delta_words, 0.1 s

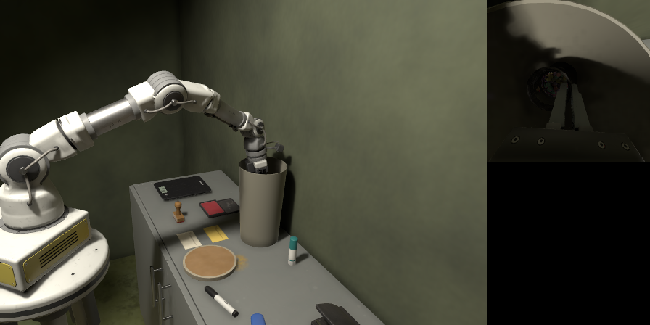R 89 608 1180, 21 98 0, 23 -5 -97, 9. Camera 783, 1 38 92, 100 -3 0

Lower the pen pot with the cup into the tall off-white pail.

R down 35 away 2 tipaway 1 close 1
